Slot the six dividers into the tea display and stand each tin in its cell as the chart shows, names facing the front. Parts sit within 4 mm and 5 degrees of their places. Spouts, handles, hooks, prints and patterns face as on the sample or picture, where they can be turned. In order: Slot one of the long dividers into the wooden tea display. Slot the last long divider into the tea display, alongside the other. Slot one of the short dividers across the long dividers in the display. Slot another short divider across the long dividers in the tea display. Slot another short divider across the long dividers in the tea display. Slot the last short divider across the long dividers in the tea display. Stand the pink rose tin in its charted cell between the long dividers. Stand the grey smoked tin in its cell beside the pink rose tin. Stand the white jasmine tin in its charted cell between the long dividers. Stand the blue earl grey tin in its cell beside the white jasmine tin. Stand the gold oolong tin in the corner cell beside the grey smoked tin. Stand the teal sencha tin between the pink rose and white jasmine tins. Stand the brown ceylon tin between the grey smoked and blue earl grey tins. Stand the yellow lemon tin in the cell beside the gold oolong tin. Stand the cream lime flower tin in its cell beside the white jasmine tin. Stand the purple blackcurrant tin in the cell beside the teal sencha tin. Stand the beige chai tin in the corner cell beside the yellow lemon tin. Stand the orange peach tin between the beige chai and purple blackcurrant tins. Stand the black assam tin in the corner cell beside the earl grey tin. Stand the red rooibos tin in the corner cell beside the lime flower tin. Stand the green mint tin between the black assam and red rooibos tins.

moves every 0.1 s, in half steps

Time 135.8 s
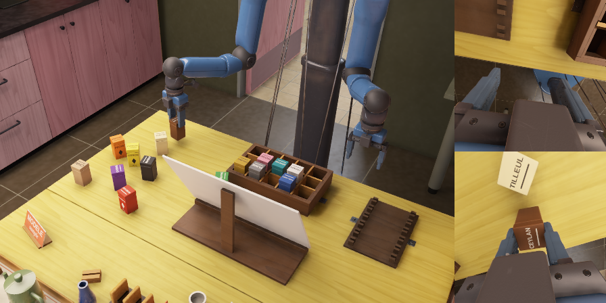C535 R452738633500600500429500570044e516691678 L613732564500600500416500555094e618691641

R548436460500530500500
R562444449498534502500
R571454444491534504500
R578466443489534504500
R582476440489534502500
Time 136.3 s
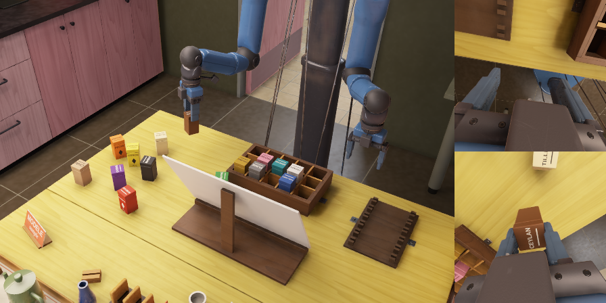C535 R469722618496600496455502589044e520692678 L613732563500600500416500555094e618691641

R583482436490534500500
R584486432492536497500
R582490430495536495500
R580492429495536493500
R580496429497534493500
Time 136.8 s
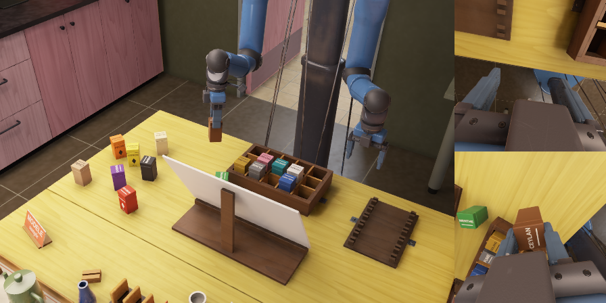C535 R491718600496600491487508599044e522691673 L613732564500600500416500555094e618691641

R581498427499534494500
R580500429501534492500
R580500429501534492500
R579500427505534495500
R577500427507534495500
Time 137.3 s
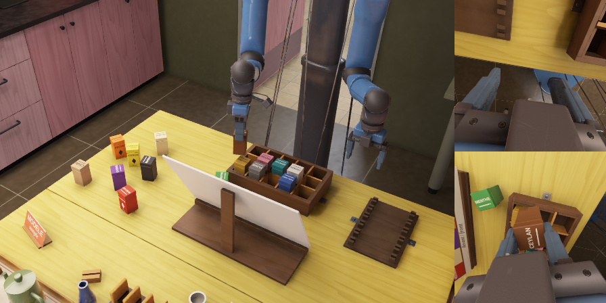C535 R512718580498600495520506598044e523688657 L613732564500600500416500555094e618691641

R576498429507534495500
R576498431507532497500
R571498436504530499500
R563500447502526500500
R548502460500520500500
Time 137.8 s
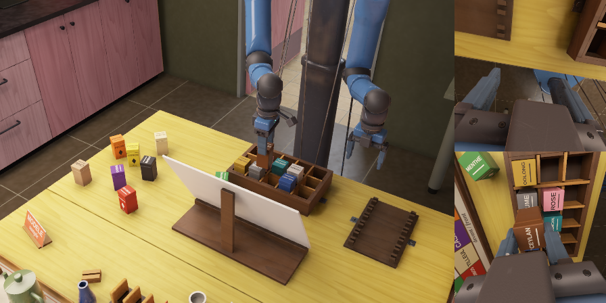C535 R532718562499600501548500588044e529679639 L613732563500600500416500555094e618691641

R534506472498516498500
R519506483498510498500
hold
hold
hold
